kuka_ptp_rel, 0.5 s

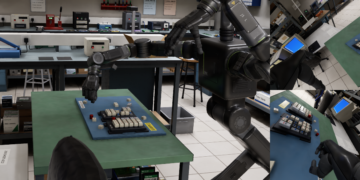R joints 91 40 -97 63 121 -57 -57, 600 -224 46, -1 -3 -100, 37 93 -3, 11, tips 18 28 106, 18 64 108, 7 43 73, -10 40 66, -21 39 59. L joints 124 72 -68 91 88 -105 18, 419 443 412, 0 0 -100, -100 0 0, 96, tips 15 12 123, 21 -106 124, 4 -106 125, -13 -107 122, -28 -104 102. Torso joints 254. Base. Camera 909 1575 589, -27 -93 -25, -96 27 4

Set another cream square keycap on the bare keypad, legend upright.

R: PTP_REL {A1 -2.22, A2 3.72, A3 1.12, A4 -9.20, A5 1.47, A6 2.40, A7 1.24}
R: GRIP(11.6)
R: SET_thumb({thumb_x -0.1, thumb_y 1.0, thumb_z 0.9})
L: PTP_REL {A1 0.31, A2 -0.19, A3 0.12, A4 -0.26, A5 -0.03, A6 -0.31, A7 -0.07}
SET_torso({t1 -1.9})
